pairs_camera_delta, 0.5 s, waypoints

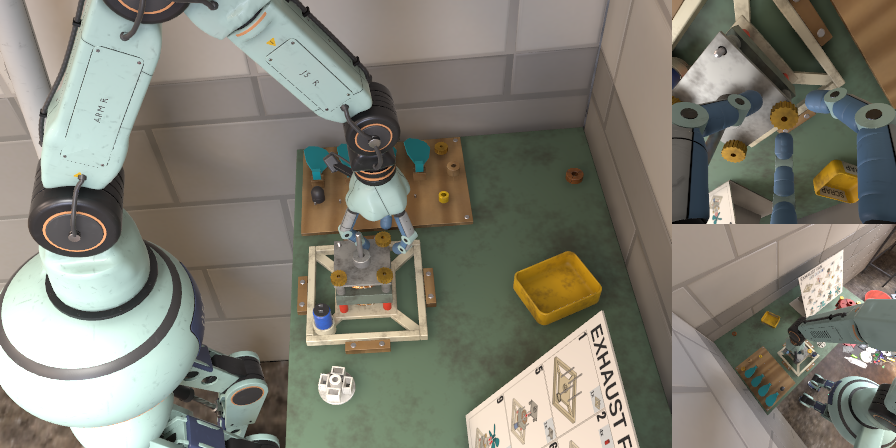R 73 20 1203, 11 63 77, 94 -31 12, 43, tips 0 -29 146, 25 15 147, -25 15 147. Base. Camera 1035, -10 -64 -77

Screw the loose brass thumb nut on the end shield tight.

position x=+0 y=+0 z=+0 rotation rx=+0.0 ry=+0.1 rz=+0.1 grip=-16 thumb thumb_x=+0 thumb_y=+8 thumb_z=+0 index index_x=-7 index_y=-4 index_z=+0 middle middle_x=+8 middle_y=-4 middle_z=+0 | base forward=+0 left=+0 turn_left=+0.0
